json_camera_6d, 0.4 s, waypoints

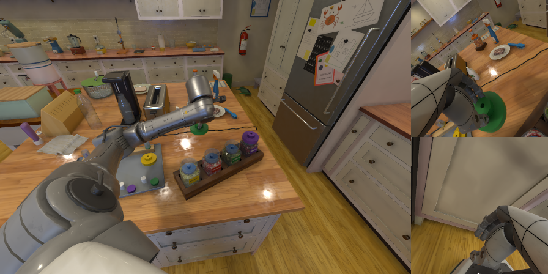R 220 1074 477, 0 76 65, -23 63 -74, 30, tips 15 28 134, 25 74 135, 6 74 135, -11 74 131. L -32 -63 728, 0 77 64, 25 62 -74, 30, tips 15 -27 134, 26 -74 135, 7 -72 135, -11 -46 60. Base. Head 35 40. Camera 1601, 0 -76 -64
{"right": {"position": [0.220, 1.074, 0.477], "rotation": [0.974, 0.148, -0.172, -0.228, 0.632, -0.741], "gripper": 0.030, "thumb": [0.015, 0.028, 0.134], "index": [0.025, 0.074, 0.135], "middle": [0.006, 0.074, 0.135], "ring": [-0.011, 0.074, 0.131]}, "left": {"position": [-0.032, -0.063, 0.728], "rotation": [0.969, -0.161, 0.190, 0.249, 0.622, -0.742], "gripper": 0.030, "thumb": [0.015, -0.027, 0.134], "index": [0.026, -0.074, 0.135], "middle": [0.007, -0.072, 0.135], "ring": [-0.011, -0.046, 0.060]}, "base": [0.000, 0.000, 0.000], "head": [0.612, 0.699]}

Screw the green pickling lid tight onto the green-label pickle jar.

{"right": {"position": [0.220, 1.074, 0.477], "rotation": [0.974, 0.148, -0.173, -0.228, 0.632, -0.741], "gripper": 0.030, "thumb": [0.015, 0.028, 0.134], "index": [0.025, 0.074, 0.135], "middle": [0.006, 0.074, 0.135], "ring": [-0.011, 0.074, 0.131]}, "left": {"position": [-0.032, -0.063, 0.728], "rotation": [0.969, -0.162, 0.189, 0.249, 0.622, -0.742], "gripper": 0.015, "thumb": [0.020, -0.067, 0.117], "index": [0.023, -0.052, 0.128], "middle": [0.006, -0.054, 0.128], "ring": [-0.011, -0.045, 0.061]}, "base": [-0.001, -0.001, -0.164], "head": [0.611, 0.699]}
